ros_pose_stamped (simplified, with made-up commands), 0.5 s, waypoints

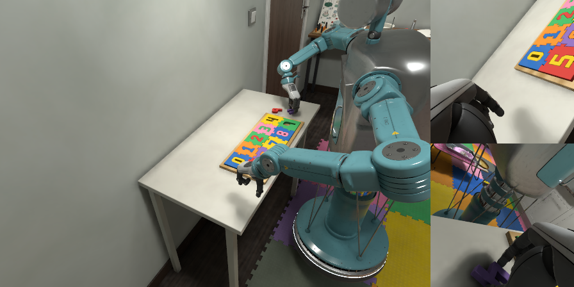R 326 -302 26, -1 2 -100, -52 85 3, 18, tips 15 24 124, 15 70 125, 6 43 72. L 412 379 107, 0 1 -100, -88 48 0, 42, tips 15 -8 124, 15 -86 126, 6 -44 74. Base. Camera 285 982 766, 29 -74 -61, -95 -31 -7
right_pose: {position: {x: 0.3259, y: -0.3024, z: 0.0258}, orientation: {x: 0.270, y: -0.963, z: -0.012, w: 0.004}}
right_gripper: {position: 0.0176}
right_thumb: {thumb_x: 0.0152, thumb_y: 0.0243, thumb_z: 0.1242}
right_index: {index_x: 0.0152, index_y: 0.0703, index_z: 0.1253}
right_middle: {middle_x: 0.0064, middle_y: 0.0435, middle_z: 0.0721}
left_pose: {position: {x: 0.4123, y: 0.3790, z: 0.1067}, orientation: {x: -0.509, y: 0.861, z: 0.002, w: 0.003}}
left_gripper: {position: 0.0418}
left_thumb: {thumb_x: 0.0149, thumb_y: -0.0079, thumb_z: 0.1244}
left_index: {index_x: 0.0149, index_y: -0.0857, index_z: 0.1258}
left_middle: {middle_x: 0.0061, middle_y: -0.0435, middle_z: 0.0741}
base: {forward: 0.0000, left: 0.0000, turn_left: 0.000}

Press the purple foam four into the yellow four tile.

right_pose: {position: {x: 0.3466, y: -0.2773, z: 0.0666}, orientation: {x: 0.181, y: -0.983, z: -0.012, w: 0.002}}
right_gripper: {position: 0.0149}
right_thumb: {thumb_x: 0.0152, thumb_y: 0.0260, thumb_z: 0.1239}
right_index: {index_x: 0.0153, index_y: 0.0682, index_z: 0.1252}
right_middle: {middle_x: 0.0063, middle_y: 0.0435, middle_z: 0.0720}
left_pose: {position: {x: 0.4122, y: 0.3791, z: 0.1068}, orientation: {x: -0.509, y: 0.861, z: 0.002, w: 0.003}}
left_gripper: {position: 0.0416}
left_thumb: {thumb_x: 0.0149, thumb_y: -0.0084, thumb_z: 0.1244}
left_index: {index_x: 0.0149, index_y: -0.0863, index_z: 0.1258}
left_middle: {middle_x: 0.0061, middle_y: -0.0435, middle_z: 0.0737}
base: {forward: 0.0002, left: 0.0002, turn_left: 0.000}
